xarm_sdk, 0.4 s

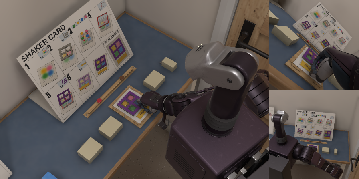R 390 -78 22, 28 8 -96, 92 25 29, 0, tips 15 33 89, 16 44 90, 5 37 62, -8 34 55, -18 33 50. Base. Camera -141 367 1150, 45 -34 -82, -60 -80 0
arm.set_servo_cartesian([389.5, -78.4, 22.4, 163.3, 0.0, 105.2])
arm.set_gripper_position(0)
arm.move_thumb(14.8, 33.0, 89.4)
arm.move_index(16.0, 44.1, 90.5)
arm.move_middle(5.4, 36.8, 62.1)
arm.move_ring(-8.0, 34.3, 54.8)
arm.move_little(-18.3, 32.8, 49.7)
base.move(0.0, 0.0, 0.0)

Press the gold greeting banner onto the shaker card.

arm.set_servo_cartesian([389.8, -79.4, 16.0, 167.6, 0.0, 105.2])
arm.move_thumb(14.6, 31.9, 91.0)
arm.move_index(15.6, 47.0, 91.3)
arm.move_middle(4.9, 36.7, 62.5)
arm.move_ring(-8.1, 33.3, 55.9)
arm.move_little(-18.2, 32.8, 49.6)
